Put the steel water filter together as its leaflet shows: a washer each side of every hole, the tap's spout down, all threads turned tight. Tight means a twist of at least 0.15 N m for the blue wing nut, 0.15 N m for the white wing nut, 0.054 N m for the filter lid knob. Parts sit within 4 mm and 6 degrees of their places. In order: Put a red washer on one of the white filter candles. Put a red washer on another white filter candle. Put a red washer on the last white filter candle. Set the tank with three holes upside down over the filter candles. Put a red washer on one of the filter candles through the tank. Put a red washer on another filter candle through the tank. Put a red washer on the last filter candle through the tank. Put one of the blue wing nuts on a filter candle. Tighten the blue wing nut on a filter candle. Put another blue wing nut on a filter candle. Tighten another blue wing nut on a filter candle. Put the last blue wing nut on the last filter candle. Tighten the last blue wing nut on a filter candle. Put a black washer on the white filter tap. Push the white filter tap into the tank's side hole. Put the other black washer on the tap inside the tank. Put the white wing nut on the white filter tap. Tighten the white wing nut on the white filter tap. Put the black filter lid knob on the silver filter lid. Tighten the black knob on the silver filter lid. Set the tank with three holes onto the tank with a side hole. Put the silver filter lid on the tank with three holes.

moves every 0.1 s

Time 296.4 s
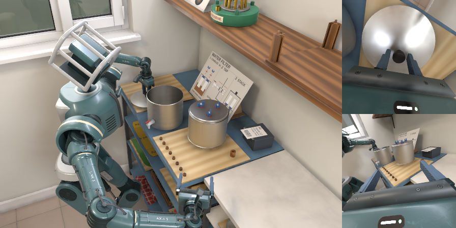C536 R527728467513500599599500487109e448707406 L465761662500600500442500581046e391691661

R515505553500497500500e527506516 L516476496494495496500e503505502
R515506554500497500500 L532478494488490491511e512509505
R515505554500497500500 L549484491481485487500e521509508
R516505553500497500500 L559490488476481485515e526510509
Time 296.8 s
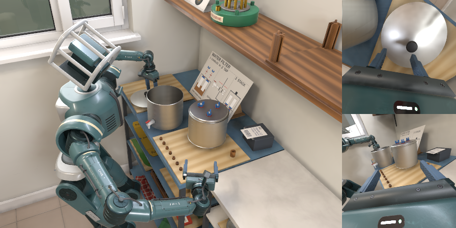C536 R534730490508500600600500492109e460710414 L477752660512598484433520572065e395694662

R516504552500497500500 L563493486472480485500e527510508
R515505553500497500500 L562492485468481486519e531508508
R515505553500497500500 L561491483465483489500e535505507
R515506552500497501500 L559491481463485492520
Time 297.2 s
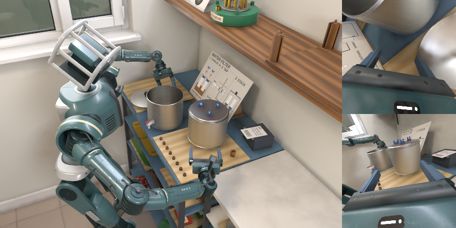C536 R540733512503500600600500497109e472714427 L503748653538578450425557534093e409697666

R515504551500498500500 L555489479462488495500
R514505549500498500500 L550489477462491498509
R514505549500497500500 L546487473462494502500
R515505550500497500500 L544486468461497507500
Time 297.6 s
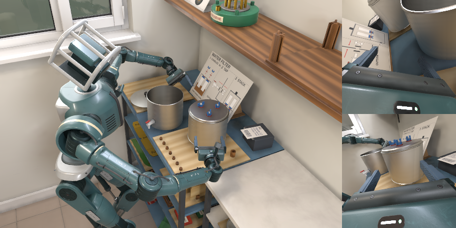C536 R546734534499500600600500501109e482717444 L525742644547541422425565489110e430695667

R511503542e515499540 L541486460462502512500
R505501529 L536486454465507516500
R501500513 L529487449472512519500
R500500504 L524489446480515521500
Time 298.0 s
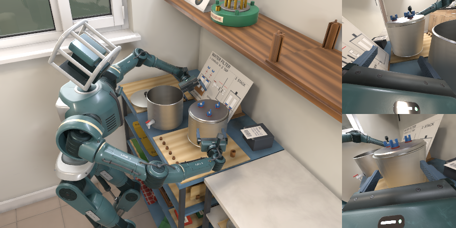C536 R549735547497500600600500503109e487717456 L540737625534508406411536471110e458697659

L521491445487518522500
R500500500 L518492446492520522500
L512495456496516517500
L507497470498510511500
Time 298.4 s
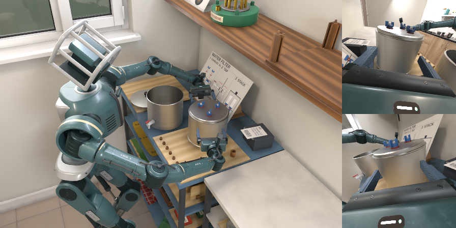C536 R549735547498500600600500502109e487717456 L547733604506500400400504494110e477701644

L503499486
L501499495500501501500
hold
hold
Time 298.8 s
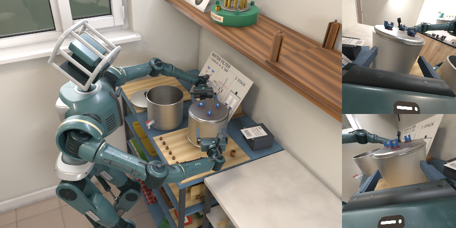C536 R549735547498500600600500502109e487717456 L548733600503500400400500497110e479702642

hold
hold
hold
L500501501
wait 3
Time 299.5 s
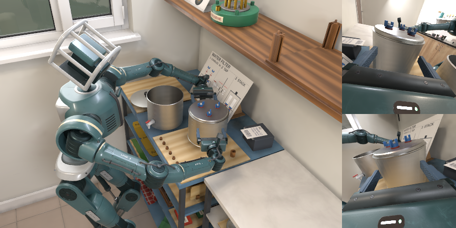C536 R549735547498500600600500502109e487717456 L548733600503500400400500497110e479702642

R502498504 L502499493
R504496509499499500500 L504499487
R503496514 L504499483
R501498515 L502500485
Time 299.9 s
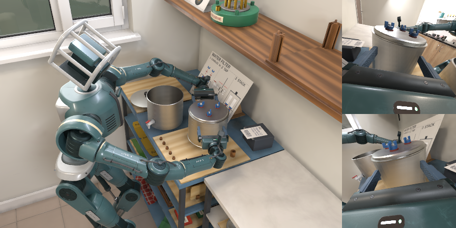C536 R550734550497500600600500503109e488716460 L549733596503500400400500497110e480702641

R500500510 L500500490
L500500497
hold
hold
R499500509 L501500491
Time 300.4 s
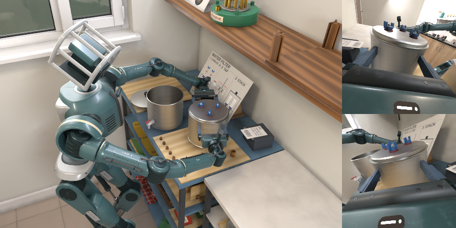C536 R550734552497500600600500503109e488716461 L549733594503500400400500497110e480701641

R499499514 L501499486e502494499
R499491516 L501491485
R498479516 L502480485
R497462516501501500500 L501463485
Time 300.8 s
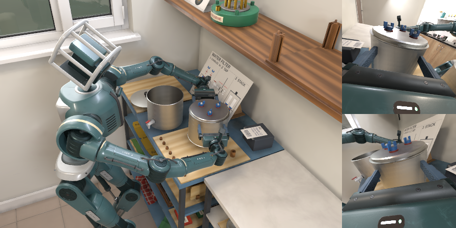C536 R551732552496501600600501504110e488715461 L549731594503501400400499497110e479699642

R496450516501501501500 L500451485499501501500
R496446516501501505500 L500447485499500505500
R495447517501501511500 L499449486499500511500
R493454518500501519500e504472498 L497455487498500518500
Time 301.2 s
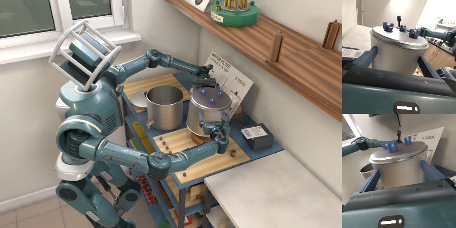C536 R551715552496501600600506504110e490705457 L549714594503501400400494497110e475690646

R492462519500501525500e503472500 L496463488498499524500
R491471519500501528500 L495472488499499528500
R491478520500501528500 L495479489499499528500e491491506
R490483520499501529500 L494484489499499528500e490496507
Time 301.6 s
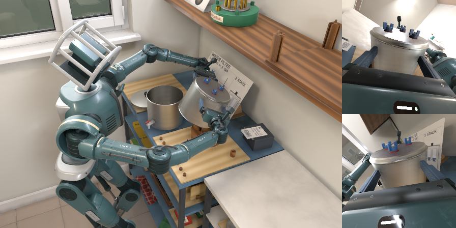C536 R549702554495500600589545504110e490696455 L547701596503500400411455497110e472685649

R490486520499501529500 L494487489499499529500e492496506
R490488520499500529500 L494489488499499529500
R489490519499500529500 L494491488499499528500
R488492520498500529500 L494493489499499528500
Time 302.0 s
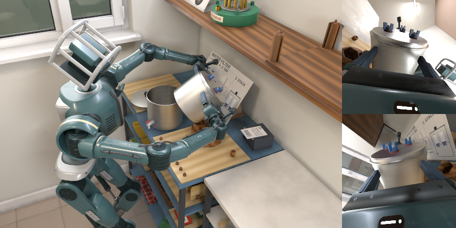C536 R547699555495500600563578503110e490692455 L545698597504499400437422498110e468684652

R488493521498500529500 L493494489500499528500
R488494521499500529500 L493495489500499529500
R487496521499499529500 L493496489500499529500e492501506
R487495520498499529500 L492496489500500529500
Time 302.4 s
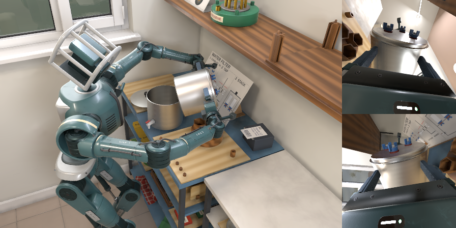C536 R545698557495500600526596501110e490689455 L542697599506499400474404499110e464683654

R486495521498499529500 L492497490499500529500
R486496521498499529500e501488509 L491498490499500529500
R486496521498499529500e502487511 L491497490499500529500e492500505
R486495521499498529500e501488511 L491497490499500529500
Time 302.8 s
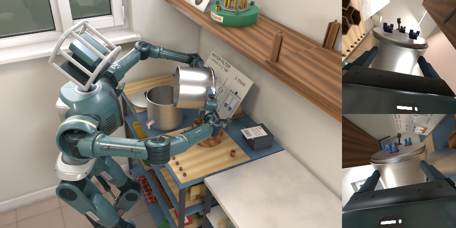C536 R542698560495501600485599499110e490685455 L539697601507499400515401502110e460684657

R485495521499498529500 L491497490499500529500
R484496522499498529500 L490498491499500529500
R484495523499498529500 L489498491498501529500e490503505
R483495523499498529500 L488498492498501529500e490503505
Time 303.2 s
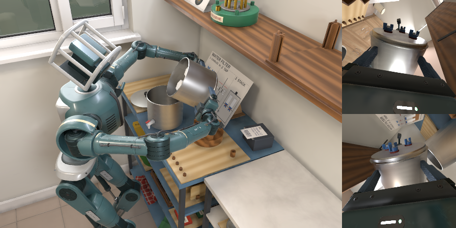C536 R539699562493501600447584495110e490682456 L535697604509500400553416505110e456685659

R483495524499498529500 L488498492498500529500e489501505
R482495524499499529500 L487498493498500529500e486504506
R481495525499499529500 L485498493497500529500e486504506
R479495526499498529500 L483498495497500528500
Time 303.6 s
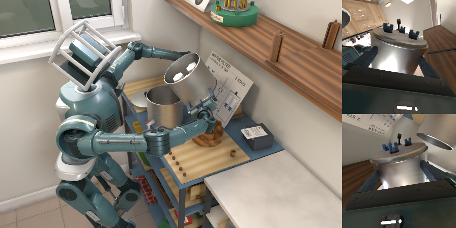C536 R534699566491502600417555492110e490678458 L530698608510500400583445508110e450687662

R477496528499498529500 L481498496497499528500
R472497531499498529500 L476499500497499528500
R467497536499498528500 L470499504497498527500
R462498540499498522500 L464500508497498522500
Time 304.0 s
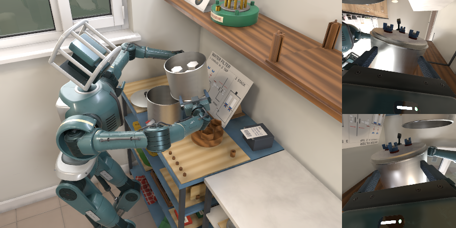C536 R526700572487502599402518487110e490676461 L521699614512500401598482512110e438690665

R459498543499497516500e503499521 L461500511497497516500
R458498544500497511500e503500523 L459500512498497510500
R457498544501497506500 L459500512499497506500
R457499543501498503500 L460501511500497502500
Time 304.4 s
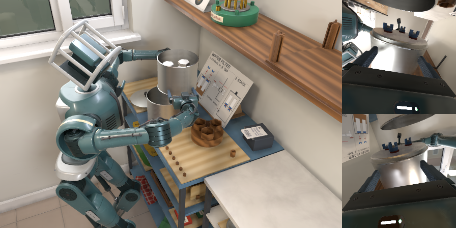C536 R513702583483501598402501483110e490675466 L506700624517500401599499517110e420699667

R458503542501498501500 L462505510500497500500
R465515537501498500500 L470517505
R474526530 L479528498500499500500
R483528522 L490530491500500500500
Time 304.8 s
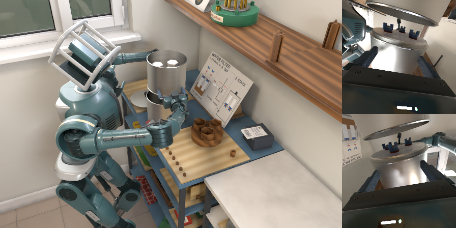C536 R500709593478501598402500478110e492683472 L491708635521500402598500521110e407704665

R490521517 L497523486
R493509515 L501512484
R493500515
hold
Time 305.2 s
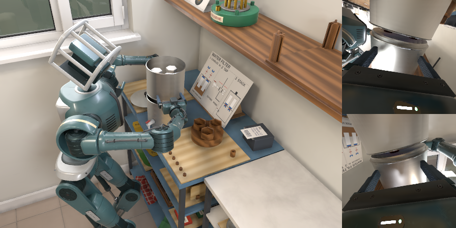C536 R499717594477501597403500477110e493688473 L490715635522500402598500522110e407704665

hold
hold
R493496515 L501499484500501499500
R492499514501501499500 L501502483500501498500
R492502514 L500505483
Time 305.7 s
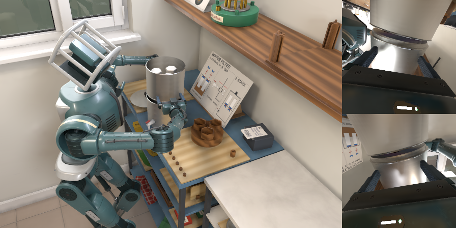C536 R499717594477501597403501477110e493689473 L490716635522500402598500522110e406704665

R492504515501502499500 L500507484500501498500
R492505515 L500508484
R493505515 L501508484e502503500
R493503515 L502505484e502503500
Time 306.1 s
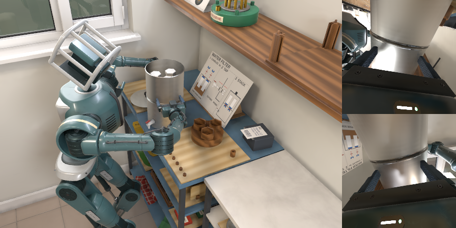C536 R498722594477502597403502477110e493692473 L489720635522500403597498522110e407704665

R493500515 L502502485e501502500
hold
hold
R494498513 L501501487
R495498510e501501507 L500501490
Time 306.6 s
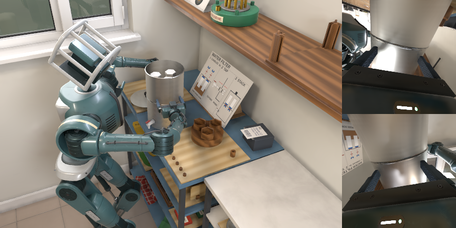C536 R498722594477501597403503477110e493693473 L489721635522499402598498522110e407705665

R496498505e500500502 L499501495
R497498500e500501497 L498501500
R498498497e500502495 L498501503
R500498494e500501494 L498500506
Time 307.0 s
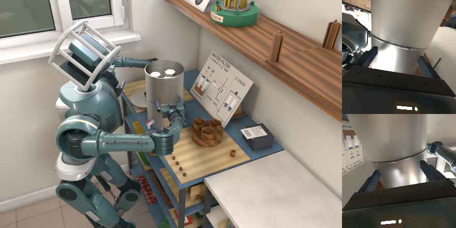C536 R497722593478501598402502478109e493692472 L489721635521500402598498521110e407705665

R504500485 L497500511
R507500474 L496501517501499501489
R509500459 L494510526508493506500
R511499447 L491520534516485512481
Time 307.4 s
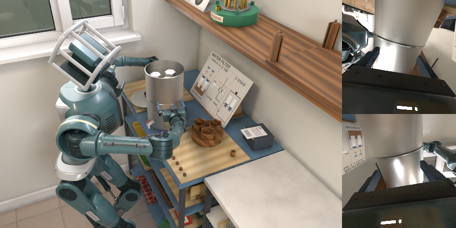C536 R500722583479501598402502479109e492690463 L487723642525505403597500525099e406704665

R512499442 L489527537520479516500e467499491
R512499443 L488529537521476517483e463497488
R510499454 L488530536522474517500e463492487
R507500467 L488530537522472516483e466488487
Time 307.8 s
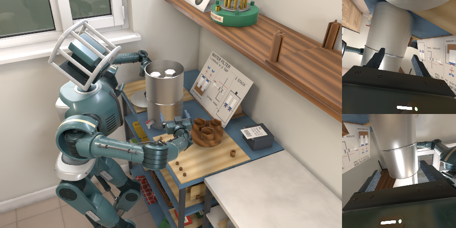C536 R505721560479501598402502479109e487685447 L483735658550540423581510557073e392702660

R503500483 L487529539521471515500e467486485
L487526538519472513489
R500500500 L489521531515476510500
L492515523511482506500
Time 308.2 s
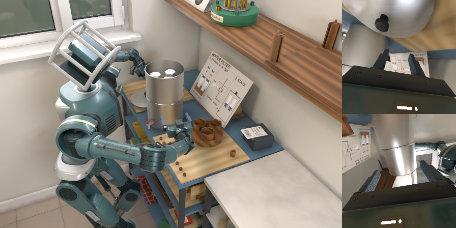C536 R506721556479501598402502479109e486684444 L478746673563567460551504586054e380696655

L495508513507491503500
L498503505503497501500
hold
hold
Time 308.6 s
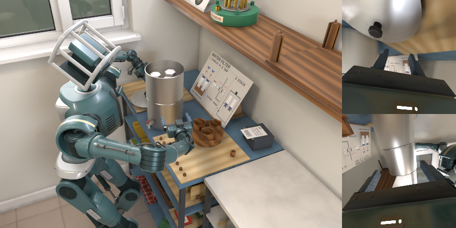C536 R506721556479501598402502479109e486684444 L476748676564571470543499590054e378694653

B499499500
B494495500
L500499499 B484487500
B475479500
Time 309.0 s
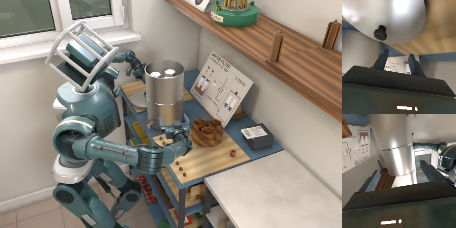C536 R502722553479501598402502479109e483684442 L473748673564571470543500590054e376694651

B470475501
B473477501
B481484500
B492493500
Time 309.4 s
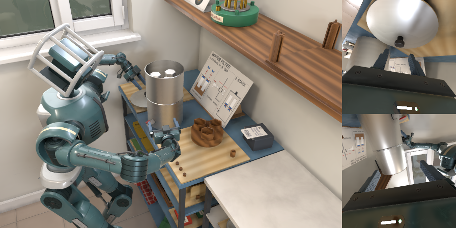C536 R490721545479501598402502479109e472684434 L461747665564571470543499590054e364693643

R502501501
hold
hold
hold
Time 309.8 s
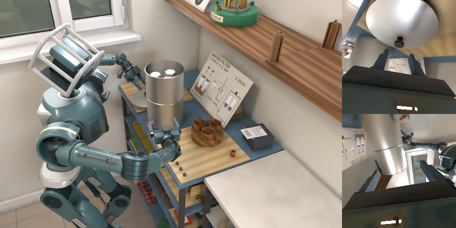C536 R491721545479501598402502479109e472684434 L462748665564571470543500590054e364694643

hold
L501501500500500500497
L503508498
L506515495
L509522493500500500497
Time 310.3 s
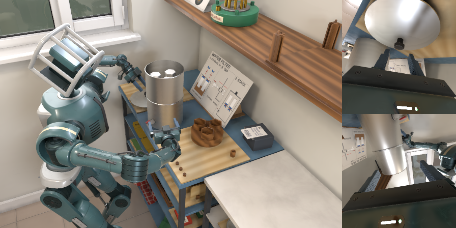C536 R491721545479501598402502479109e472684434 L463751664564571470543500590051e365694643

L512524492500500500495
L511519493
L508512496
hold
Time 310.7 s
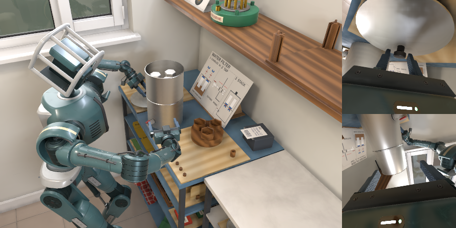C536 R491721545479501598402502479109e472684434 L467759661564571470543500590046e368696646

L501502499
L500500500
L500500500500500500473
hold
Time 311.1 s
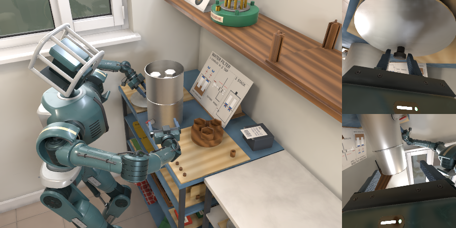C536 R491721545479501598402502479109e472684434 L468759661564571470543500590040e368696646

hold
hold
hold
hold
L499496500e497502498
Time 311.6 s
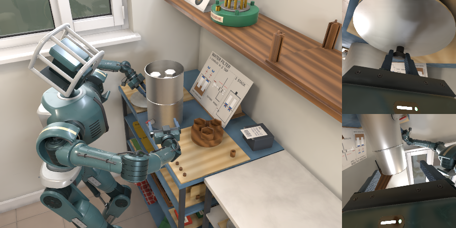C536 R491721545479501598402502479109e472684434 L468759661564571470543500590030e368696646

L499489501
L499477502
L499464502500501500500
L499454502500503500500e496490498
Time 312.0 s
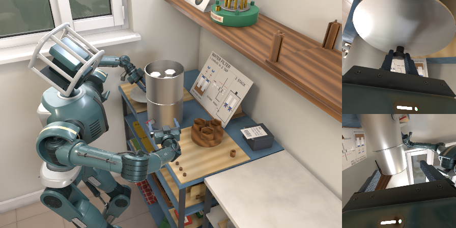C536 R491721545479501598402502479109e472684434 L467748662563571469544500590030e367693645

Re500499501 L500448501500504500500e498492499
L501447500500504500500e501490500
L501447499500504500500e504490502
L501447499500505500500e504491502
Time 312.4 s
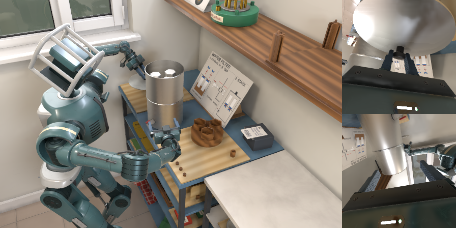C536 R491721545479501598402502479109e472684434 L467726662561572465550500587030e367689645

L500447500500505500500e506491503
L500447499499504500500e510492505
L501447499499504500500e512493506
L501447499500505500500
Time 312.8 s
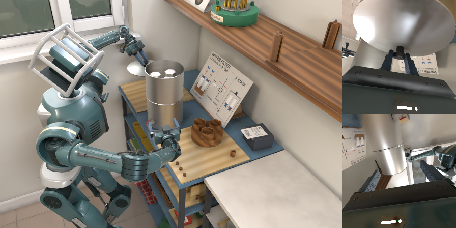C536 R491721545479501598402502479109e472684434 L466704662558572461555501583030e371685647

L501447499500505499500
L502447498500504499500
L503447496500504499500e524491509
L505448492500505500500
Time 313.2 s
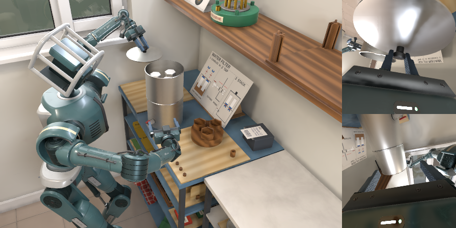C536 R491721545479501598402502479109e472684434 L467684661555572458560500580030e379681650

L508450487500506500500
L512455479500506499500e525481503
L517461470499506499500e523480501
L522472462499506499500e519485500
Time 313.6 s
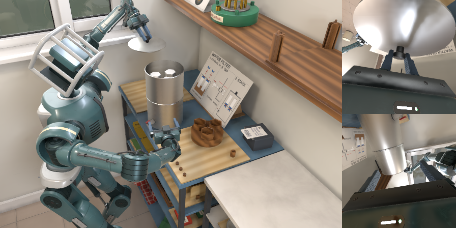C536 R491721545479501598402502479109e472684434 L472664651551572453568501573030e391673652

L525485457500505499500e517491501
L527495454500505499500
L526501454499505499500
L526508454499505499500
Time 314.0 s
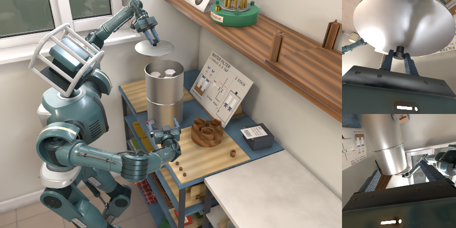C536 R491721545479501598402502479109e472684434 L482663634548572449572501569030e398670652

L525513456499505498500
L524519458500505498500
L522525461500505499500
L517525470499504499500
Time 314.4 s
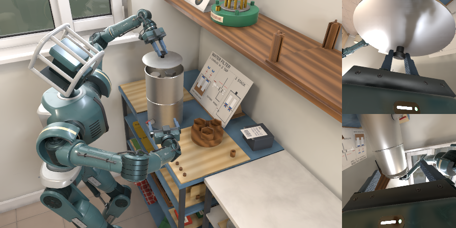C536 R491721545479501598402502479109e472684434 L493672615544571445578501563030e403670653

L509519484
L503510494e503510503
hold
hold
